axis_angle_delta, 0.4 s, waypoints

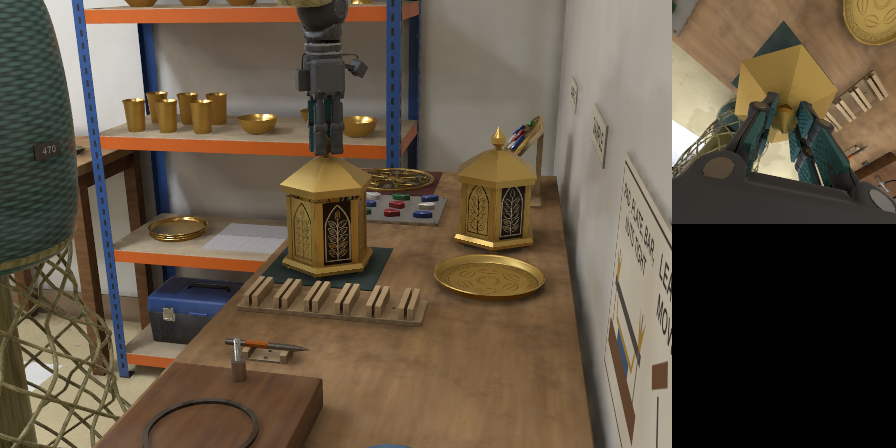R 626 221 233, 1 -1 -100, 61 -80 1, 25. Base. Camera 1131 -951 502, -37 88 -31, 93 38 -2

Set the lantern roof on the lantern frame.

position: 0.0 0.1 -0.2; rotation: 0.55 0.42 0.72 0.1; gripper: 0.0
base: 0.0 0.0 0.0
